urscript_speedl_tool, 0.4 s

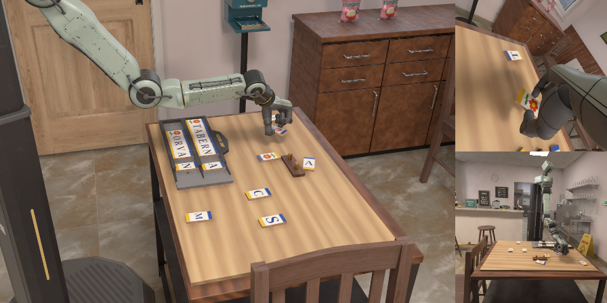R 188 884 1582, 16 98 -8, 61 -3 79, 19, tips 22 30 129, 23 82 131, 8 54 78, -14 51 69. Base. Camera 944, 1 52 85, 100 -1 0

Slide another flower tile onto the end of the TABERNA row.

speedl(in_tool([0.000, -0.218, -0.010, -0.09, 0.01, -0.61]), a=5)
rq_move(247)
set_thumb([0.002, 0.004, -0.002])
set_index([0.000, -0.004, -0.004])
set_middle([0.000, -0.002, 0.000])
set_ring([0.000, 0.000, -0.001])
set_base([0.000, 0.000, 0.000])
